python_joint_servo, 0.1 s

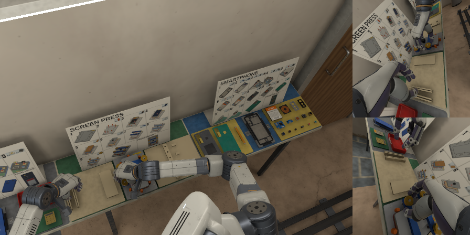R joints 47 21 -76 105 30 -65 36, 468 59 62, 0 0 -100, 72 69 0, 37, tips 15 21 124, 24 73 126, 6 73 126, -10 41 65, -22 39 59. L joints 26 64 -37 110 80 -57 -25, 479 265 119, 0 0 -100, -57 82 0, 26, tips 15 -26 124, 24 -68 125, 7 -67 125, -10 -41 66, -21 -39 59. Torso joints 813. Base. Camera -12 158 1404, 44 -27 -86, -40 -91 8
right.servo_j([0.828, 0.372, -1.327, 1.824, 0.528, -1.131, 0.629])
right.gripper.move(0.037)
right.move_thumb(0.015, 0.021, 0.124)
right.move_index(0.024, 0.073, 0.126)
right.move_middle(0.006, 0.073, 0.126)
right.move_ring(-0.010, 0.041, 0.065)
right.move_little(-0.022, 0.039, 0.059)
left.servo_j([0.460, 1.109, -0.642, 1.925, 1.399, -0.996, -0.437])
left.gripper.move(0.026)
left.move_thumb(0.015, -0.026, 0.124)
left.move_index(0.024, -0.068, 0.125)
left.move_middle(0.007, -0.067, 0.125)
left.move_ring(-0.010, -0.041, 0.066)
left.move_little(-0.021, -0.039, 0.059)
torso.move(0.813)
base.move(0.000, 0.000, 0.000)

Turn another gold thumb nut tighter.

right.servo_j([0.839, 0.375, -1.319, 1.841, 0.542, -1.150, 0.630])
right.move_index(0.023, 0.074, 0.126)
right.move_middle(0.007, 0.073, 0.125)
right.move_ring(-0.010, 0.040, 0.066)
right.move_little(-0.021, 0.039, 0.060)
left.servo_j([0.461, 1.108, -0.643, 1.925, 1.398, -0.997, -0.436])
left.move_ring(-0.010, -0.041, 0.065)
